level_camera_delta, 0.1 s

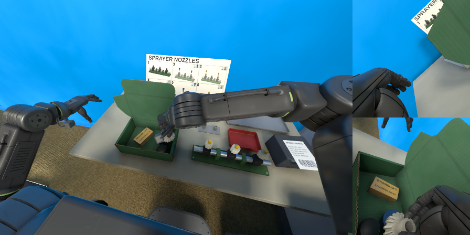R -36 357 257, 1 100 0, -57 0 82, 18, tips 13 23 104, 18 53 105, 3 54 106, -11 48 103, -23 49 91. L -359 359 377, 10 91 41, -20 42 -88, 81, tips 13 10 103, 18 -89 104, 3 -90 105, -11 -90 102, -24 -88 86. Base. Camera 486, 0 73 68, 100 0 0

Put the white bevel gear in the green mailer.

R427516502500490501486t501514496i500492497m501495498l500500500 L500500500500500500500 B500500500
